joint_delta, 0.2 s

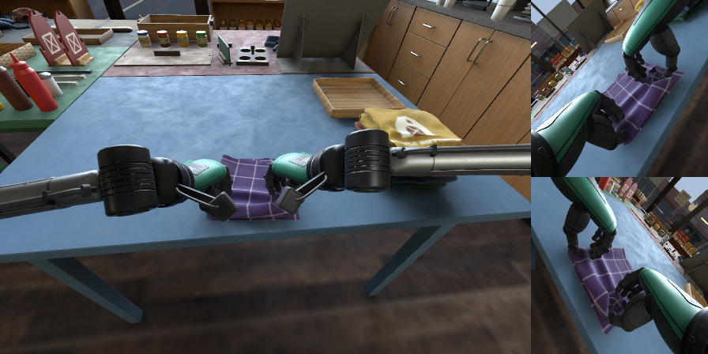R joints 120 57 -113 130 51 -49 60, 496 -84 19, 10 4 -99, 86 49 11, 38, tips 15 20 124, 21 73 125, 4 73 125, -13 74 122, -28 75 109. L joints 96 51 -89 129 44 -63 61, 493 45 18, 10 -6 -99, -89 44 -12, 21, tips 15 -30 124, 21 -65 126, 4 -65 125, -13 -66 122, -28 -68 109. Torso joints 141. Base. Head -6 30. Camera 205 -9 378, 70 -9 -71, -10 -99 3

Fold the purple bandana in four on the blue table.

R496502498502492502504506t499494501i500500500m500500500r500500500l500500500 L498500498501497501502508t501508501i500500500m500500500r500500500l500500500 B493500500
